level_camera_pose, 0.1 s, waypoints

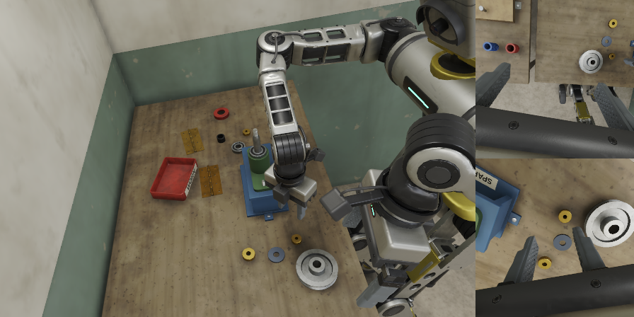R 30 744 540, 0 100 2, 75 2 -66, 46. L 103 480 258, -28 96 1, 4 0 100, 110. Base. Camera 1648, -10 71 70, 99 14 0
R508686385500600502575502434046 L526620314472596501504500600110 B500500500

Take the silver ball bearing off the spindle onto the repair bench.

R503669394499600502564502423050 L526620314473596501503500600110
